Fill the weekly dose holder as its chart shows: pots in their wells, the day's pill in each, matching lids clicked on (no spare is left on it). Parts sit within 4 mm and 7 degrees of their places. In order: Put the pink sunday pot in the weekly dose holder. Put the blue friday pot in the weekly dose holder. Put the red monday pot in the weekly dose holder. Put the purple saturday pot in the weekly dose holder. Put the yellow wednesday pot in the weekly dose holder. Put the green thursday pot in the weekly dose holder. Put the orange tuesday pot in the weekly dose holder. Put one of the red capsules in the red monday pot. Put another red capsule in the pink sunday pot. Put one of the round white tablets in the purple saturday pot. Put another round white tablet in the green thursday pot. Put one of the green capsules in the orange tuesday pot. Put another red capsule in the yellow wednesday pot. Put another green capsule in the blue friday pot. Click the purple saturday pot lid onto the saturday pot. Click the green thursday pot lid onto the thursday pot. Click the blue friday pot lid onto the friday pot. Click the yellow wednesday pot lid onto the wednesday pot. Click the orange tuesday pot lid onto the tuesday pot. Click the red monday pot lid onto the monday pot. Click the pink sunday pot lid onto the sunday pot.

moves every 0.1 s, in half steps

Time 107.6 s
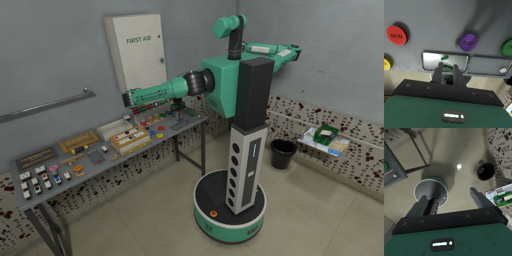C531 R594636668500600500587500550110e685592650 L469697608501600500579500561026e409626538

L457476582
L454490585501500502500
L452496586
L453498588e514492552
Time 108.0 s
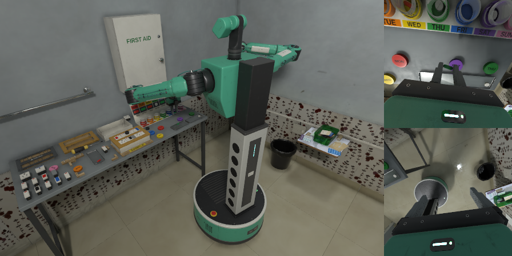C531 R594636668500600500587500550110e685592650 L459695627500600499579500561026e411624547

L455498587
L455500587
L454502585
L459508575503500501500
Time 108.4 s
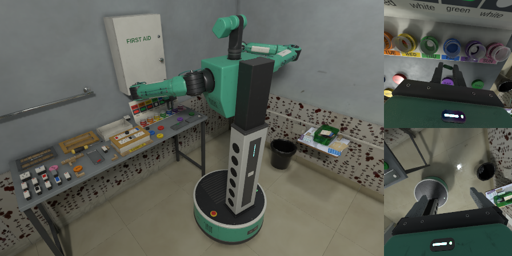C531 R594636668500600500587500550110e685592650 L449696645500600499579500561026e415623559

L466512561
L480512536
L494506511
L499502498
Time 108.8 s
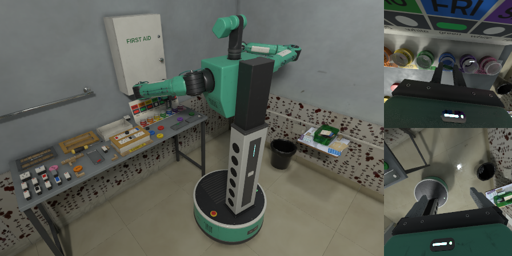C531 R594636668500600500587500550110e685592650 L446698652500600500579500561026e418624565

hold
hold
hold
L498502494
L497504493500500500508
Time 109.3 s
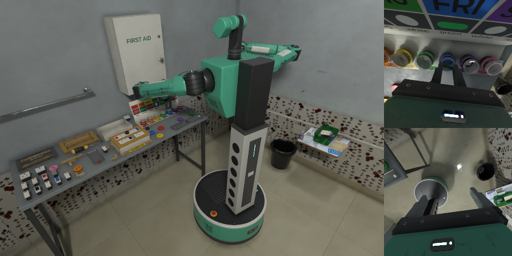C531 R594636668500600500587500550110e685592650 L446699652500600500579500561026e418624565

hold
L501500497
hold
L502496495
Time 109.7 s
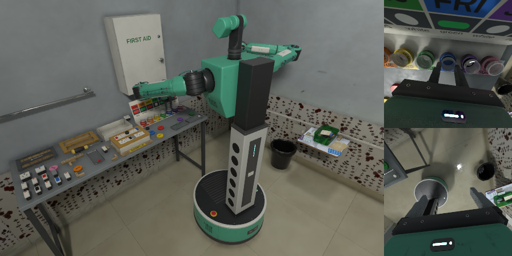C531 R594636668500600500587500550110e685592650 L446699651500600500579500561034e418624565

L515486479500506500500
L534478461500510500500
L552480441500510500500
L563488425500510500524
